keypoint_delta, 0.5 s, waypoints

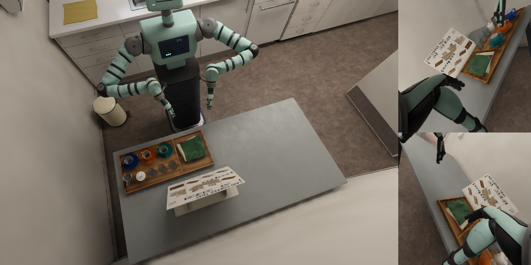R -211 1026 596, 0 100 0, 63 0 -78, 81, tips 12 -11 103, 18 89 104, 3 90 105. L 48 1026 665, 0 100 1, 2 -1 100, 81, tips 13 11 103, 18 -89 104, 3 -90 105. Base. Camera 2066, -2 92 40, 100 2 0

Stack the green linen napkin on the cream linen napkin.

R498498505501500499501500499t500500500i500500500m499500500 L498498505501500499501500499t500500500m500500500 B500500500
